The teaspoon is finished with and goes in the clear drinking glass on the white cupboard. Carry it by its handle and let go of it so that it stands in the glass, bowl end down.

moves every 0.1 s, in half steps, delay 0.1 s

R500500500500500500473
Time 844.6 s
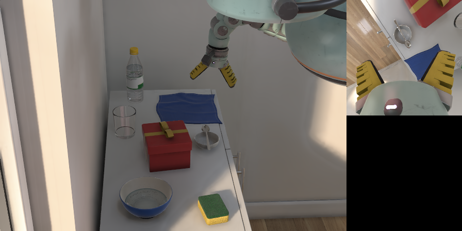C530 R532703662490599495404492528087e578656669

R502502488502498500500
R503502470506498500500e501510484
R504504444514494502500
R504504424524488505500
R507506416536482507500
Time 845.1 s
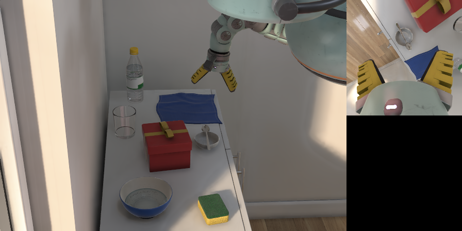C530 R532704655489599501404489525082e578657666

R507508418544478507500e480512433
R504506430544478509500e476514431
R502504446540482509500
R501504466532486507500
R501506478522490505500
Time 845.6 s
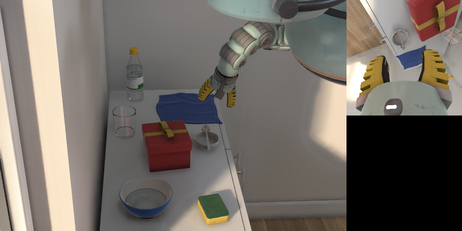C530 R534706637479592533403477502061e573659651

R502506490512494500500
R502504496506498500500
R500500500
hold
hold
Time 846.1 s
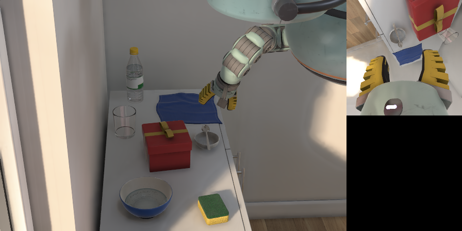C530 R534706635476589540403475496061e571659647

R500502500
R500508500e498504502
R500520500e498516502
R500536500e500532502
R502548500e502544500
R500554500e502548500
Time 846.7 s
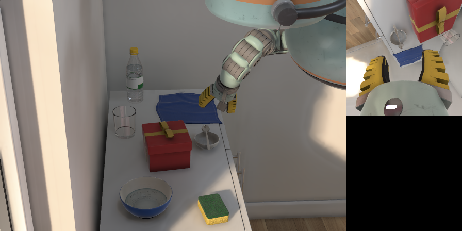C530 R534710635476589540403476497061e570662647

R500552500e502548500
R500548500e500546500
R500544498e500544500
R500542498e500544500
R498544498e500546500
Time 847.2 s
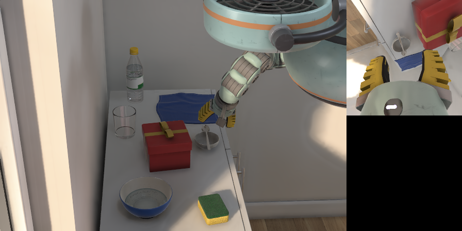C530 R534723635476589540403476497061e571674647

R500548500e500546500
R500544500e500544500
R500540500e500542500
R498540500e500542500
R500542500e500542502
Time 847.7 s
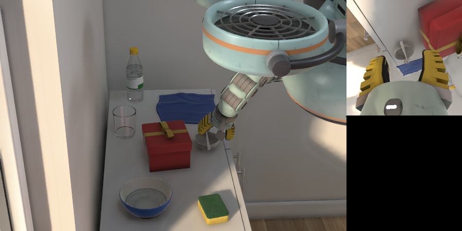C530 R534734635476589540403476497061e570685647

R500534500e500542502
R500522500e500530502
hold
hold
hold
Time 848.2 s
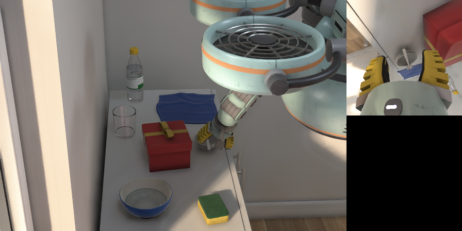C530 R534741635476589539403475496061e570694647

hold
hold
hold
R500500500
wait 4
R498514514500498500461e510508506
R495528528e520520513
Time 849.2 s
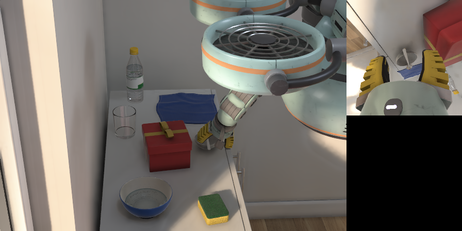C530 R534741635476589540403476496061e570693647

R493542540500496498500e526530515
R489546538498494500500e526536513
R489544532e522534507
R491536522e512524504
R494526514e504512502
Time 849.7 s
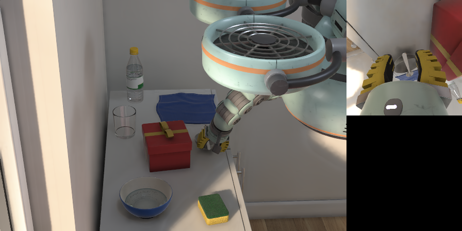C530 R531752644476589539403476494039e575701650

R494516508
R498508502
hold
R500500500
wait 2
R500500502
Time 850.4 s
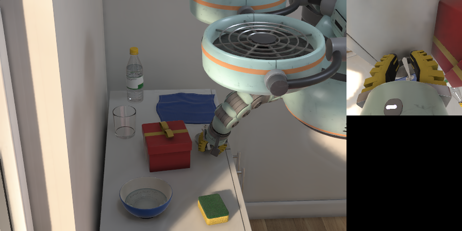C530 R531755645475589538403476494024e576702650

R498502502500500500476
R498502502
hold
hold
hold
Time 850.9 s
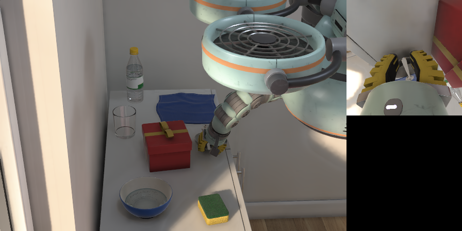C530 R530755646475589538403476494021e576702650

hold
hold
hold
R500500500
R502490502
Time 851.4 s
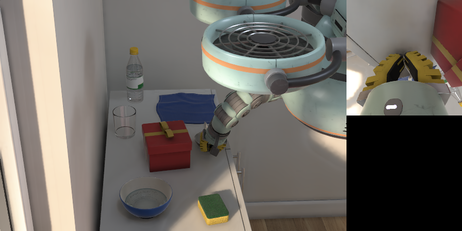C530 R530755645475589538403476494001e576702650

R502474500
R500452498
R500436494
R500440498
R502454498e494488500
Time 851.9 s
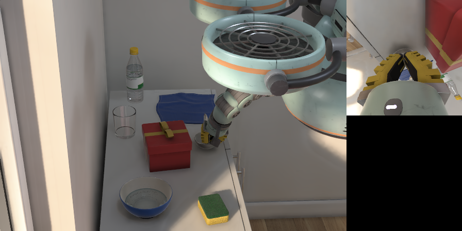C530 R531744645475589538403476494000e575698651

R500476500
R500492498
hold
hold
hold
R490480512494504504500
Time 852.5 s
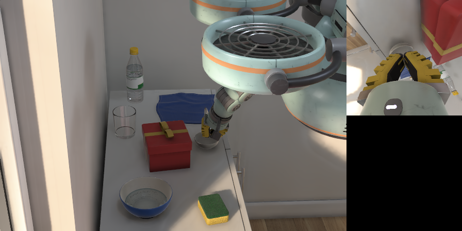C530 R531740645475589539403476494000e574696651

R475458521486508512500
R453436532473518523500e495468540
R435428536463526531500e490460550
R421426537455532539500e488464552
R413430533453534540500
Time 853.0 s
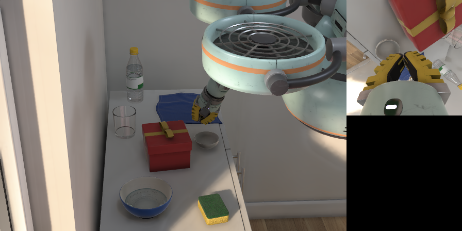C530 R521727651465590524409461514000e573691658

R407436529451534542500
R403440527451534542500
R399446525451534544500e475496515
R397452523453534542500
R395456523453534542500
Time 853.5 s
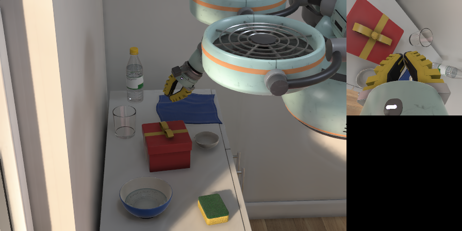C530 R497712659438578501437449558000e567688666

R391462522455532543500
R389472520457532541500
R389478518459530537500
R399488515465526531500
R416498513475520523500
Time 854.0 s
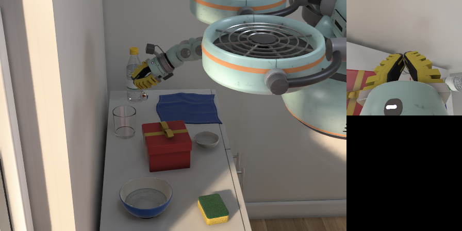C530 R469703665415552494472463589000e554690662

R436506506483514515500
R454508502490510510500
R476510501496506504500
R492504498
hold
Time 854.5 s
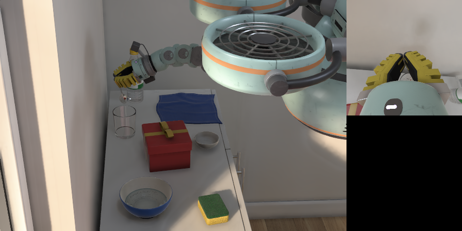C530 R456703667409542497484472595000e543689656

hold
R500502498
R500510500
R500526500
R500546500
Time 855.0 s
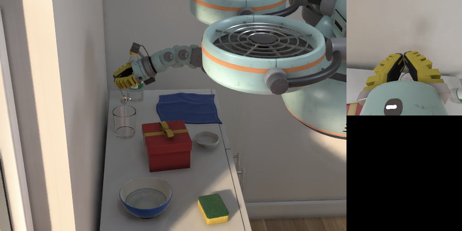C530 R457705667409542497484471594000e543690656

R498562500
R498572500
R500576500
R502570500
R502556498500500500500
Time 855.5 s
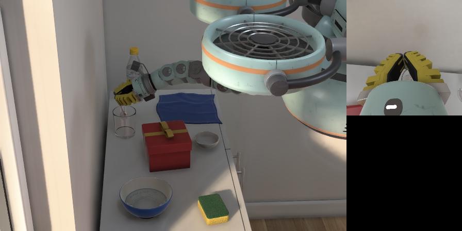C530 R456721667409542497484471594000e543696654

R502542500
R500526500
R500516500
R500506500
hold
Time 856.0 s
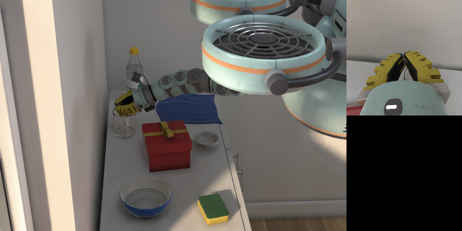C530 R456729666409542497484472594000e542699653

hold
hold
R500500498500500500514
hold
R500500500
hold
